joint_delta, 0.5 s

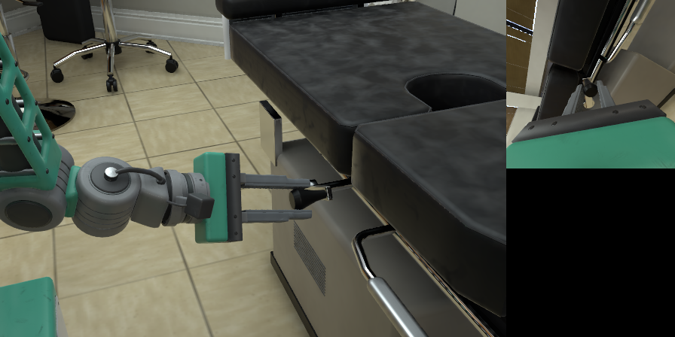R joints -74 38 53 70 68 -12 120, 488 374 468, 96 5 -27, -19 -59 -78, 30. Torso joints 158. Camera 237 -252 896, 25 84 -49, 95 -31 -4

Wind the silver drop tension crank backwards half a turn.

R503542533445501497706496
